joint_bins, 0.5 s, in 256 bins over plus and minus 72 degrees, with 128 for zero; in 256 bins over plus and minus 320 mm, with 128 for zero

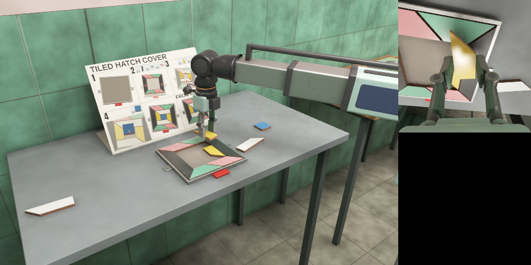R joints 59 93 125 125 0 -93 20, 409 -610 898, -1 0 -100, -98 -19 1, 33. Torso joints 595. Base. Camera 930 160 1384, -47 -75 -47, -84 55 -3

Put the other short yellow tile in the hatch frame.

117 126 132 132 128 131 155 77 128 128 128 128
